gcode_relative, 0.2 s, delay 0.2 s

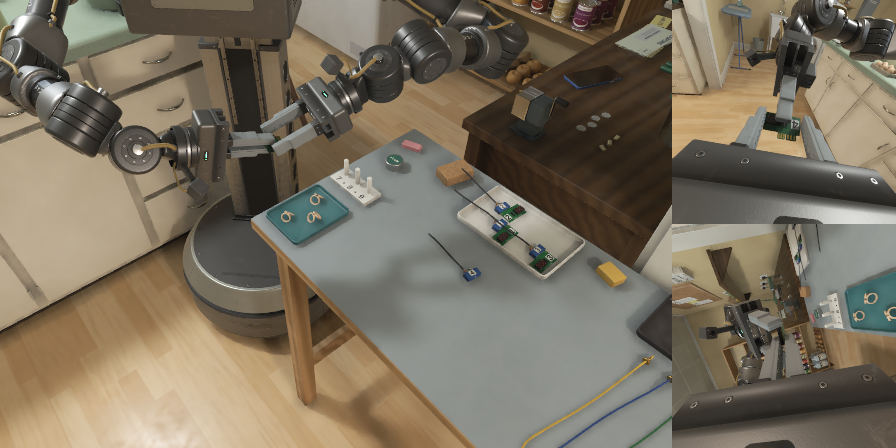R 479 192 1023, -48 84 -25, 12 -22 -97, 6. L 470 205 1029, 48 -82 -32, -87 -50 -1, 49. Camera 1165 385 1572, -68 -8 -73, -10 99 -1

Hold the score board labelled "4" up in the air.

T1 G91 G1 X0.0 Y0.0 Z0.0 A0.0 B0.0 C0.0 S0.1
T2 G91 G1 X0.0 Y0.0 Z0.0 A0.0 B0.0 C0.0 S70.0
